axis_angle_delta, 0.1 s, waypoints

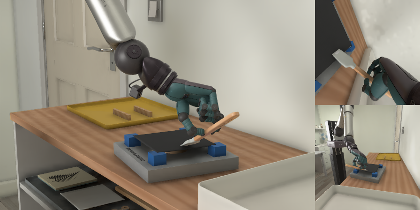R 655 -215 110, 29 -54 -79, 92 38 8, 4, tips 18 33 106, 19 59 109, 6 45 63, -10 43 56, -22 42 51. Base. Camera 455 -1273 419, 8 97 -22, 100 -8 0

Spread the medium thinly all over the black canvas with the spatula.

position: -1.5 0.0 0.0; rotation: 0.71 0.68 0.18 0.9; gripper: 0.0; thumb: 0.0 0.4 -0.2; index: 0.1 -0.8 -0.5; middle: 0.0 0.0 0.0; ring: 0.0 0.0 0.0; little: 0.1 -0.1 0.0
base: 0.0 0.0 0.0
